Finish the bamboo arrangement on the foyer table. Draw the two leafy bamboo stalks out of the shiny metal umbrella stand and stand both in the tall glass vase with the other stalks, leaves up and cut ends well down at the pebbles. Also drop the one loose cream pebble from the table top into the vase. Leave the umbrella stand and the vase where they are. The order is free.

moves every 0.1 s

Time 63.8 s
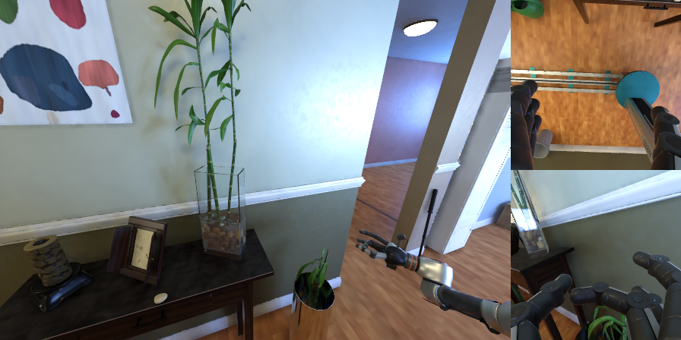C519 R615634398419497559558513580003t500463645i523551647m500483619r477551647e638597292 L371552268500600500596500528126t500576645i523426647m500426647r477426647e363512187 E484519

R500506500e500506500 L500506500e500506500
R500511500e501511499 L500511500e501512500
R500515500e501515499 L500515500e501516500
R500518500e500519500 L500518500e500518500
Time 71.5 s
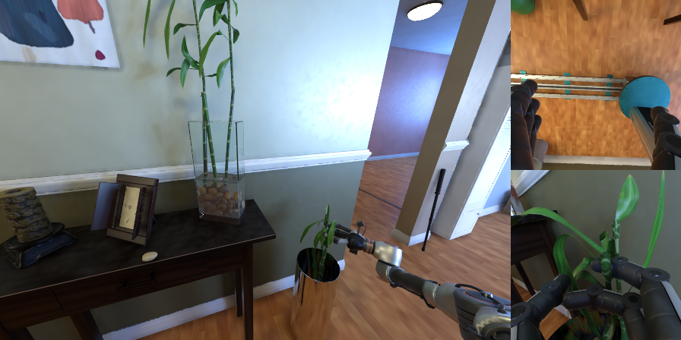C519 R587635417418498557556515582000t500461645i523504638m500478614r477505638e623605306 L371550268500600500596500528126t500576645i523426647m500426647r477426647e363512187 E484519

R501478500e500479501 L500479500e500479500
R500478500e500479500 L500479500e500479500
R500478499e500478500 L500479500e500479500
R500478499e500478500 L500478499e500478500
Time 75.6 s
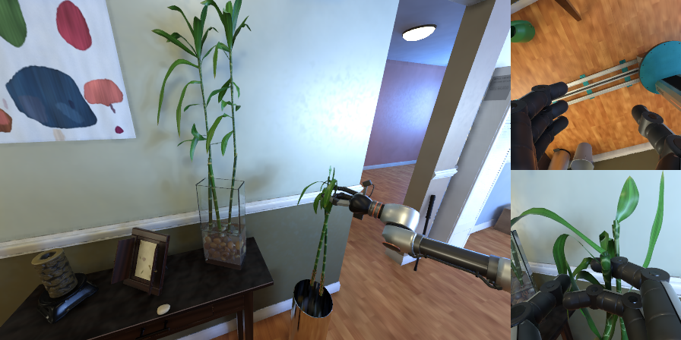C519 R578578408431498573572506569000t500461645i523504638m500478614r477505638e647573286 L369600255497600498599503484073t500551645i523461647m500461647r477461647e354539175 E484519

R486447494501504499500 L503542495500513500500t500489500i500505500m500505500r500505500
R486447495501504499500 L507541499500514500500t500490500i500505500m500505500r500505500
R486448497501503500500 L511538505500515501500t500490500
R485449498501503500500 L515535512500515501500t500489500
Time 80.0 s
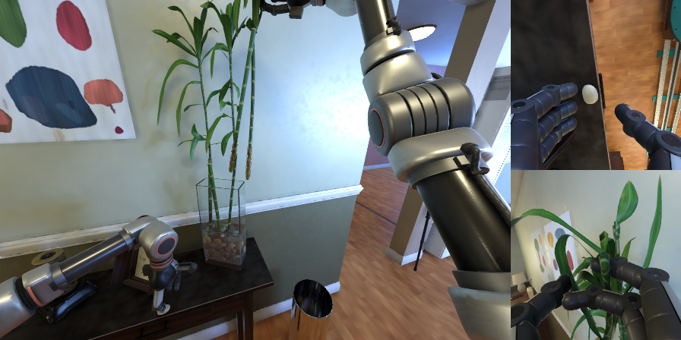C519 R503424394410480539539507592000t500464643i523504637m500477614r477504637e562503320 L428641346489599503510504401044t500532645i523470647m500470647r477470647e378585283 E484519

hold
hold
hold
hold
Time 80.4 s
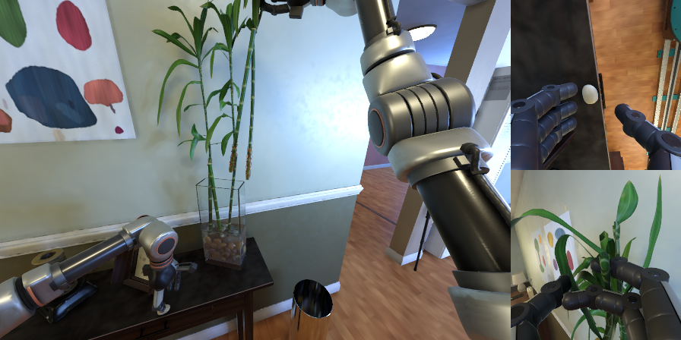C519 R503424394410480539539507592000t500464643i523504637m500477614r477504637e562503320 L428641346489599503510504401044t500532645i523470647m500470647r477470647e378585283 E484519

hold
hold
hold
hold
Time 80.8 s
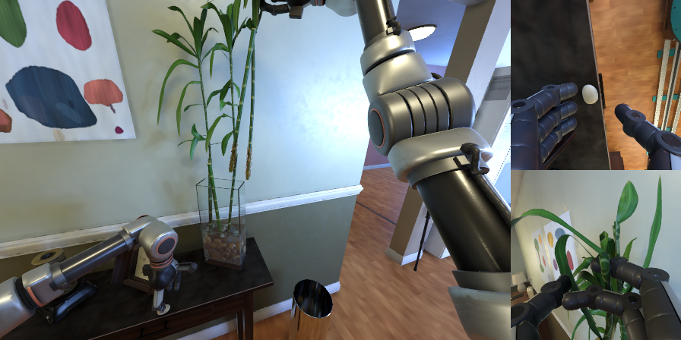C519 R503424394410480539539507592000t500464643i523504637m500477614r477504637e562503320 L428641346489599503510504401044t500532645i523470647m500470647r477470647e378585283 E484519

hold
hold
hold
hold
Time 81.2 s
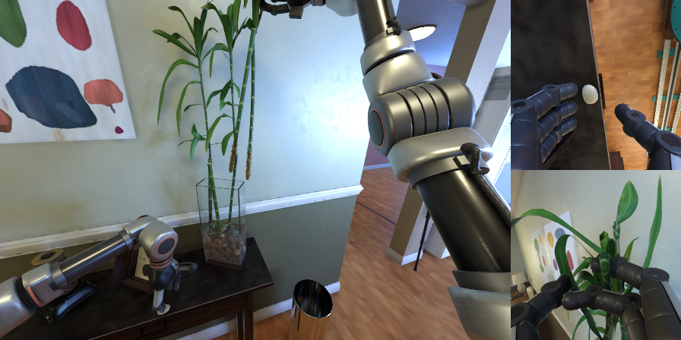C519 R503424394410480539539507592000t500464643i523504637m500477614r477504637e562503320 L428641346489599503510504401044t500532645i523470647m500470647r477470647e378585283 E484519

hold
hold
hold
hold
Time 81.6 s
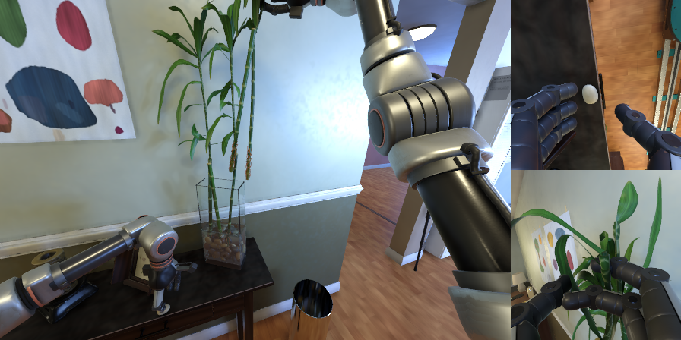C519 R503424394410480539539507592000t500464643i523504637m500477614r477504637e562503320 L428641346489599503510504401044t500532645i523470647m500470647r477470647e378585283 E484519

R494504499501499503500
R490510497502498505500e513533524
R491517499502498504500e515534523
R495520500
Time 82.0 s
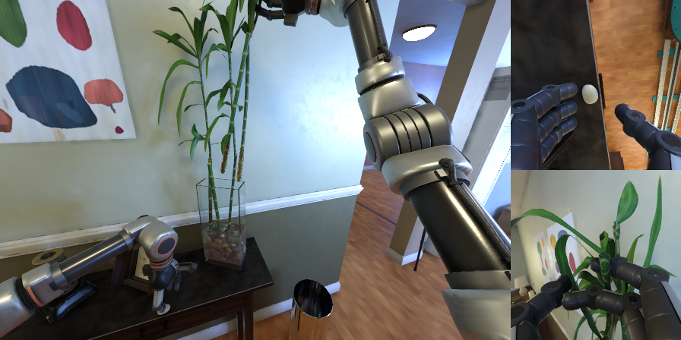C519 R500427393411475537537507593000t500464643i523504638m500477614r477504637e567514327 L428641346489599503510504401044t500532645i523470647m500470647r477470647e378585283 E484519

R497520498501499501500
R497519497
R497520498
R497520500500499500500 L499501500500501500500
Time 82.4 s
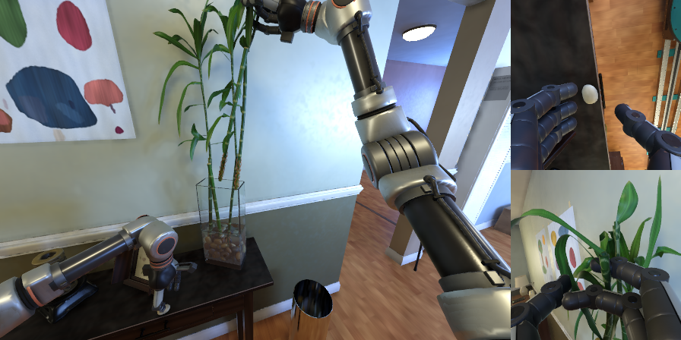C519 R498436393411474537536507593000t500464643i523504638m500477614r477504637e572525333 L428641346489599503510504401044t500532645i523470647m500470647r477470647e378585283 E484519

R497521500500499499500 L497505501
R498521499500499499500 L494510502
R497522498499499499500 L493512502
R496523499499498499500 L493512502500501500500
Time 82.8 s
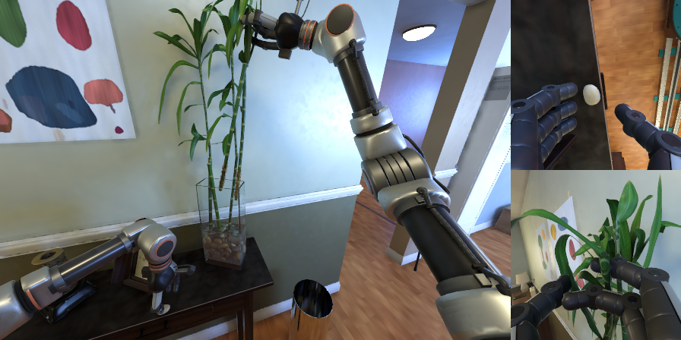C519 R497446393410476536536507593000t500464643i523504638m500477614r477504637e576534336 L426645346489599503509504400044t500532645i523470647m500470647r477470647e378586282 E484519

R496523500499498498500 L493512502
R496523499499499498500e510515502 L492512502500501500500
R497522498499499499500 L493511502
R497518499499499499500 L494509502
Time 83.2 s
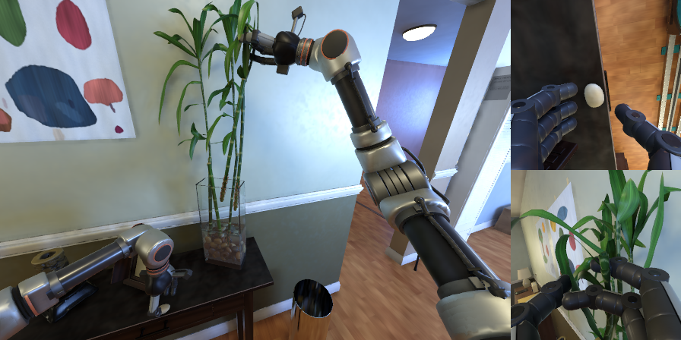C519 R495456392409478535534508594000t500464643i523503637m500477614r477504637e580541338 L423650347489599503507503400044t500532645i523470647m500470647r477470647e377588281 E484519

R498510500499499499500 L497506501
hold
hold
hold
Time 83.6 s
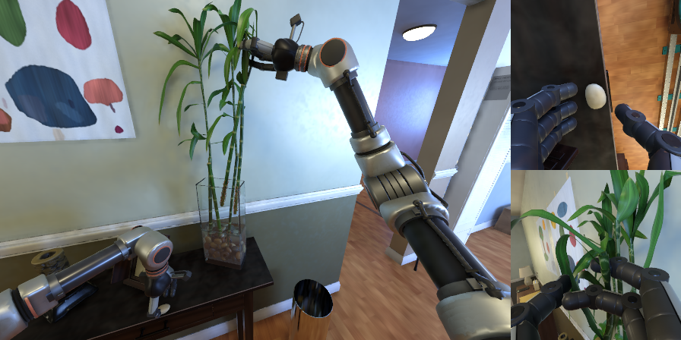C519 R495459392408479534534508594000t500464643i523503637m500477614r477504637e580543338 L422651348489599503507504400044t500532645i523470647m500470647r477470647e377589281 E484519

hold
hold
R501500500
hold
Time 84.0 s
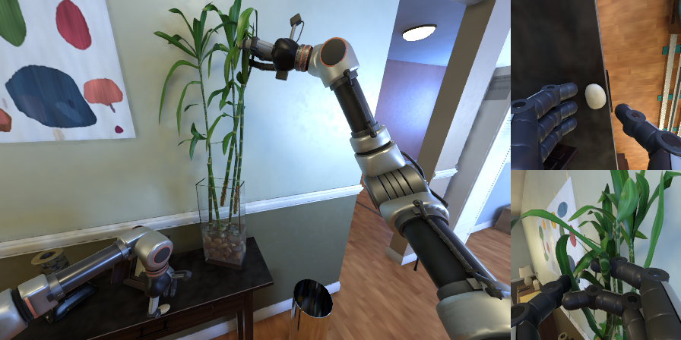C519 R495459392408479534533508594000t500464643i523503637m500477614r477504637e580543338 L422651348489599503507504400044t500532645i523470647m500470647r477470647e377589281 E484519

hold
hold
R499511500499500499500
R497522501
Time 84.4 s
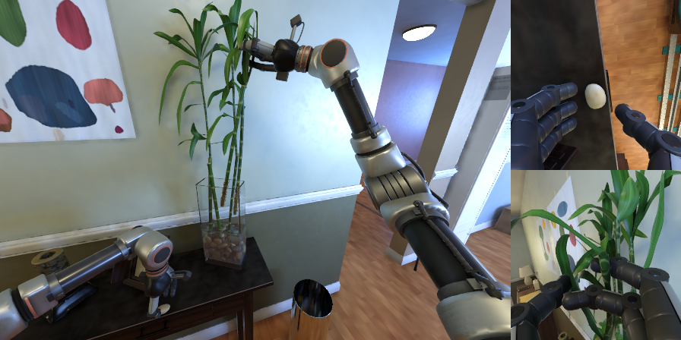C519 R495461392408480535534508594000t500464643i523503637m500477614r477504637e581544338 L422651348489599503507504400044t500532645i523470647m500470647r477470647e377589281 E484519

R497528502498500498500 L500500500
R497529502498499498500
R497529501499499498500
R496529501499500498500
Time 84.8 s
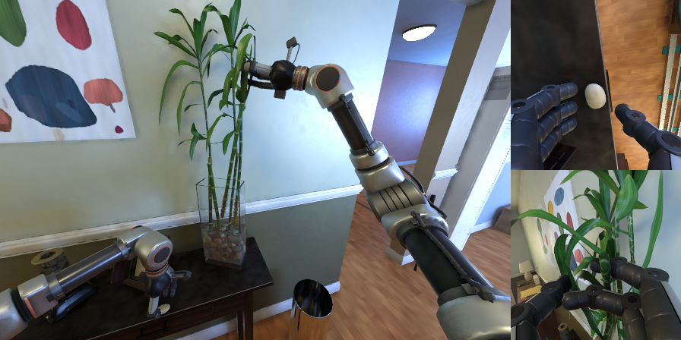C519 R493473393408483534533509594000t500464643i523503637m500477614r477505638e584553339 L422651348489599503507504400044t500532645i523470647m500470647r477470647e377589281 E484519

R496530503498500498500t500497503m500509508e510515499
R495529503498500498500t500495504m500509509e508515499
R495526501499500498500t500496504m500509510e506515499
R496524501500500498500t500497503
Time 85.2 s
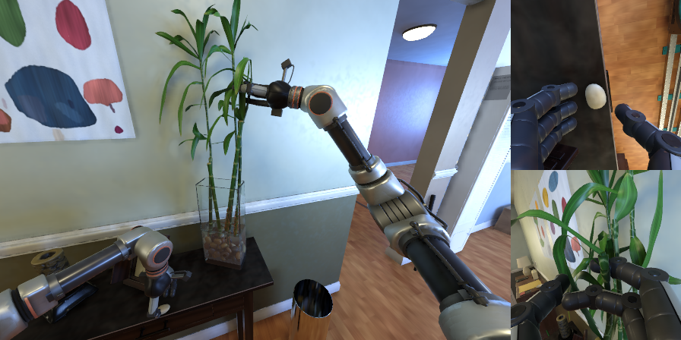C519 R491487394407487535534510593000t500459646i523503637m500477613r477504637e588561338 L422651348489599503507504400044t500532645i523470647m500470647r477470647e377589281 E484519

R497521501t500501502 L500504500
R497519501499499499500t500504499 L501508502500499500500
R497518501 L502509502
R498517501499500499500 L501509501
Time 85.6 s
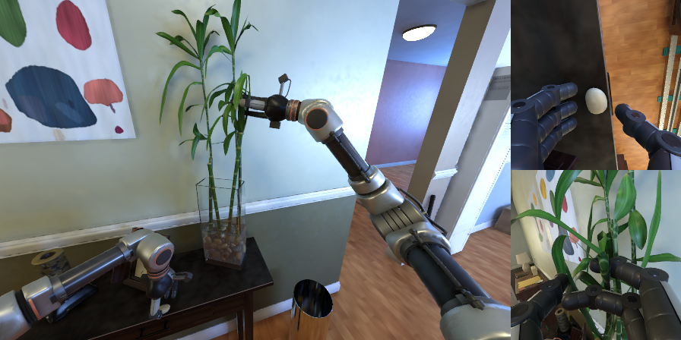C519 R490496394407488535534510594000t500459647i523503637m500477614r477504637e590566338 L423654348489599503508503400044t500532645i523470647m500470647r477470647e378590281 E484519

R498514500 L500508500
R498511500500500499500 L500507499
R499506500
R500502500 L500501500
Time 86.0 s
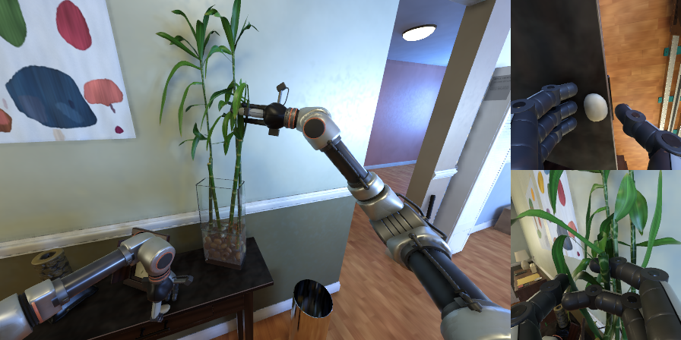C519 R489501394407490535534510594000t500459646i523503637m500477614r477504637e590569337 L423657348489599503508504400044t500532645i523470647m500470647r477470647e379591281 E484519

hold
hold
R500502500 L499501500
R499505500 L499502500
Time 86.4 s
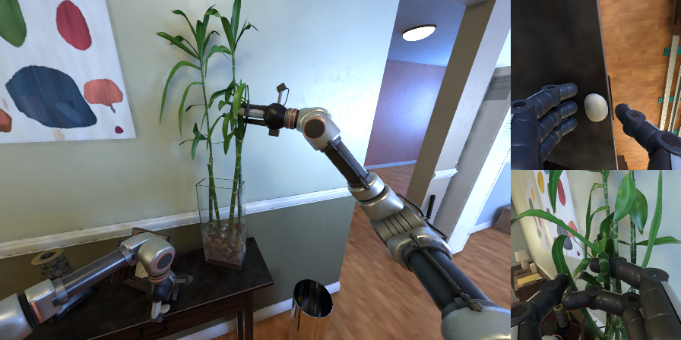C519 R489501394407490535534510594000t500459646i523503637m500477614r477504637e591569337 L423657348489599503508504400044t500532645i523470647m500470647r477470647e379591281 E484519

R499506500 L499502500
R500506500 L498502500
R500503500
hold
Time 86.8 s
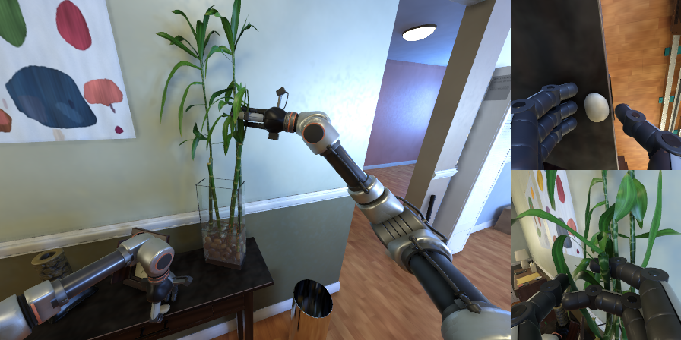C519 R489504394407490535534510594000t500459646i523503637m500477614r477504637e591571337 L422658348489599503508504400044t500532645i523470646m500470647r477470647e378591281 E484519

hold
Rt500490499i500510505m500508507r500510505
Rt500476497i500510503m500509509r500510503
Rt500476497i500511503m500509510r500511503
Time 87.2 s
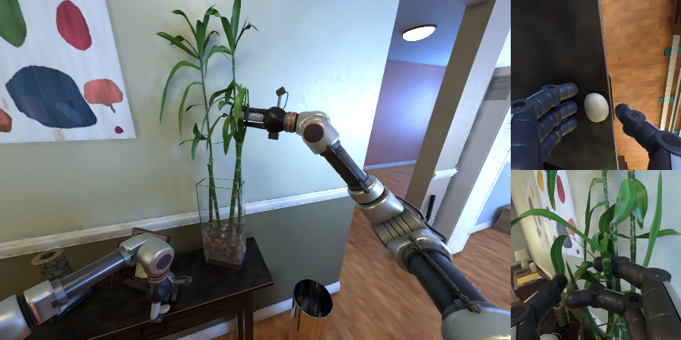C519 R489504394407490535534510594010t500453646i523509640m500481617r477511641e591571337 L422658348489599503508504400044t500532645i523470646m500470647r477470647e378591281 E484519

Rt500480497i500509501m500509510r500509501
Rt500490499i500508500m500509508r500508500
R500500500i500507499m500507505r500507499
Rt500500501i500506498m500503500r500506498
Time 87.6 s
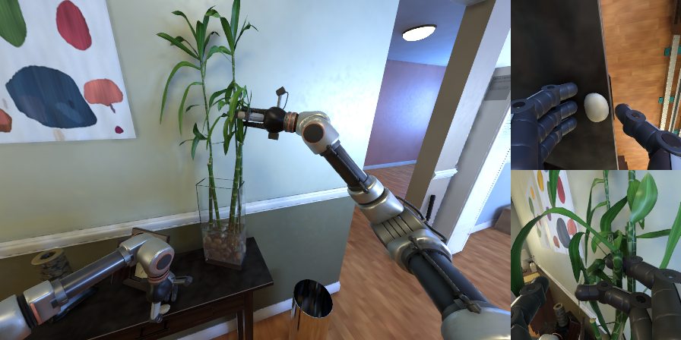C519 R489504394407490535534510594036t500434644i523521642m500488624r477522642e591571337 L422658348489599503508504400044t500532645i523470646m500470647r477470647e378591281 E484519

Ri500506498m500498495r500506498 Li500500501
hold
Ri500513502m500492494r500513502
Ri500514502m500493495r500514502
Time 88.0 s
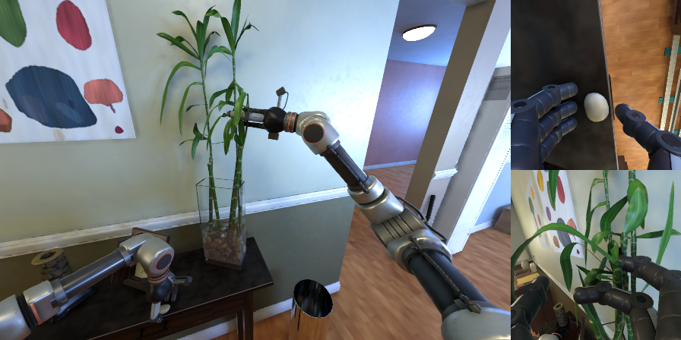C519 R489504395407489535534510594032t500435645i523528640m500485620r477529640e591571337 L422658348489599503508504400044t500532645i523470647m500470647r477470647e378591281 E484519

Ri500514502m500496498r500511501
Rt500502500i500508502m500500501r500504502 Li500499500
Rt500503500i500500502m500502502r500499502
Rt500504500i500497503r500497503
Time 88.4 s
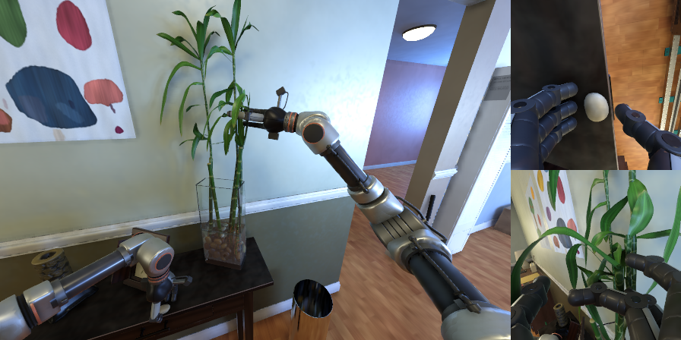C519 R489503395407489535534510594027t500436645i523541643m500481618r477539643e591571337 L422658348489599503508504400044t500532645i523470647m500470647r477470647e378591281 E484519

R499501501i500497503r500498503
Rr500500502 Li500499500
Rt500501500
Rr500500501
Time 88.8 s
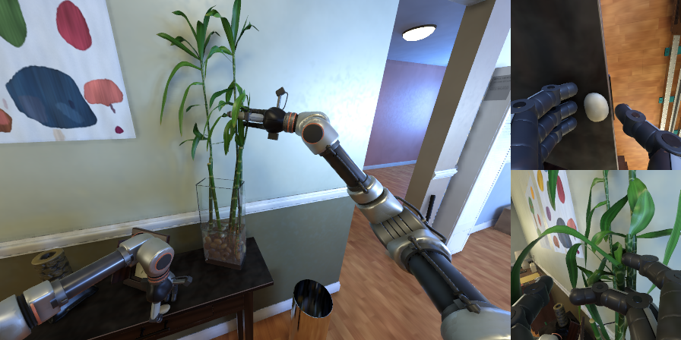C519 R489504395407489535534510594025t500440645i523538646m500483619r477538646e591571337 L422658348489599503508504400044t500532645i523470647m500470647r477470647e378591281 E484519

Rr500500501
R505501500t500499500 L500501499501500498500t500495500i500505500m500505500r500505500
R514502501 L499502499502500496500
R523503501 L498502499501500496500t500495500m500505500
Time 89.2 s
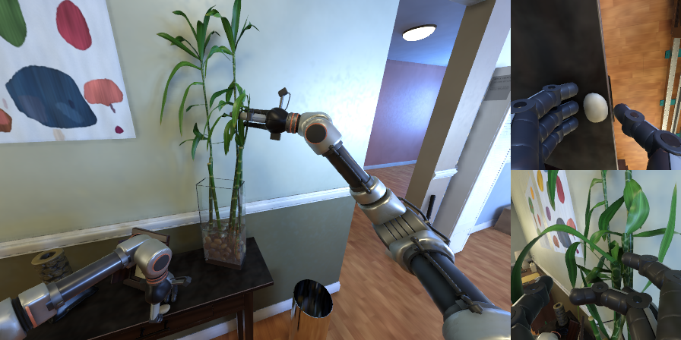C519 R492504395407489535534510594026t500439645i523538646m500483619r477538647e593572336 L422658348493600505508505400039t500529645i523472647m500473647r477473647e377592279 E484519

R530504499 L499502500t500495500i500505500m500505500r500505500
R536505495 Lt500495500i500505500m500505500r500505500
R542505489 L500501500500500500500t500495500i500505500m500505500r500505500
R544505485e538504479 Lt500495500i500505500m500505500r500505500
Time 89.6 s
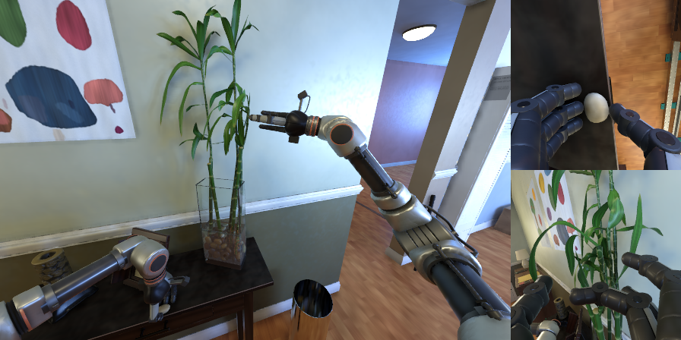C519 R508506392407489535534510593026t500439645i523538646m500483619r477538647e605575331 L421658348495600505508506401028t500524645i523475647m500478646r477478646e376592278 E484519

R543504484 Lt500495500i500505500m500505500r500505500
R537503486 Lt500498500i500505500m500501500r500505500
R527503490 Lt500501500i500505500m500500499r500505500
R515502495 Lt500501500i500505500r500505500
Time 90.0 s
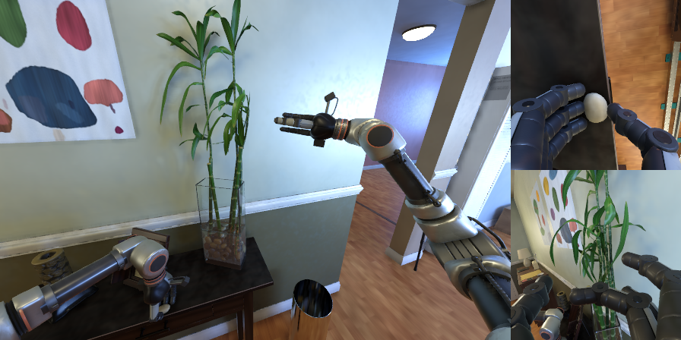C519 R524508386407489535534510593026t500439645i523538646m500483619r477538647e618576322 L421658348495600505508506401025t500522645i523479647m500479647r477484647e376593278 E484519

R505501498 Li500505500r500505500
Li500506500r500505500
Lm500499501r500505500
Li500506500r500505500
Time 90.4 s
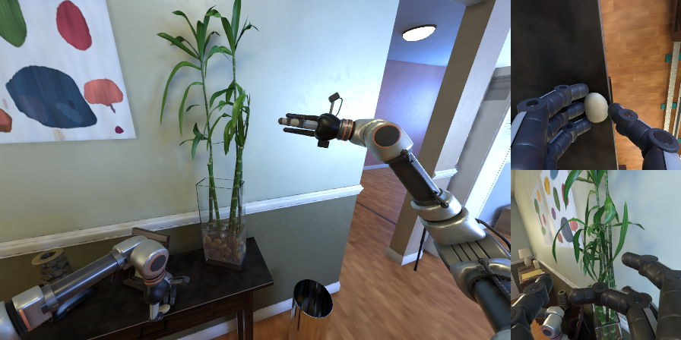C519 R525508386407490535534510594026t500439645i523538646m500483619r477538647e620576321 L422658348495600505509506401026t500523645i523483647m500479646r477489647e376592278 E484519

L499502500500500499500i500506500r500505500
L499503500500500498500i500506500r500500499
L499503499500500498500i500506500r500499500
R500500501 Li500506500r500498500
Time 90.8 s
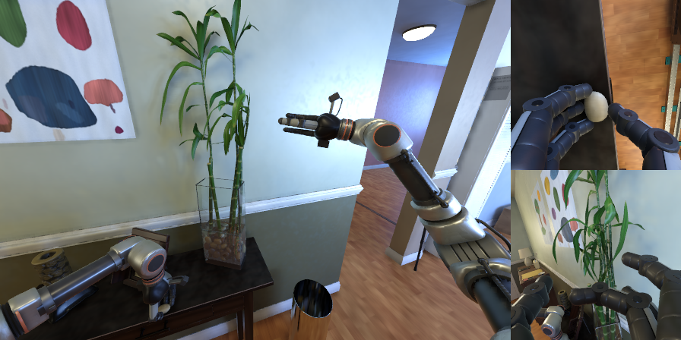C519 R525508386407490535534510594026t500439645i523538646m500483619r477538647e620576321 L421658348498600506509506401027t500523645i523487647m500478647r477491646e375593277 E484519

Lt500498499i500502499m500502499r500501500
Lt500493498i500503498m500504499r500503499
Lt500489496i500506497m500507498r500506498
Lt500487495i500507497m500507498r500506497
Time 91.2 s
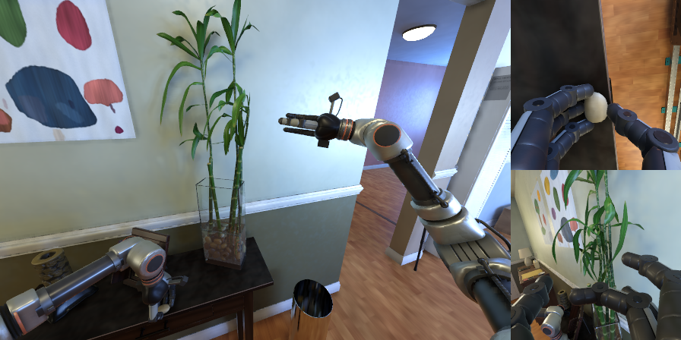C519 R525508386407490535534510594026t500439645i523538646m500483619r477538647e620576321 L421658348498600506509506401024t500521644i523488646m500479647r477493646e375593277 E484519

Lt500488496m500508498r500505498
R500500500 L501495498i500507498r500503499
L503482496r500502500
L507468491
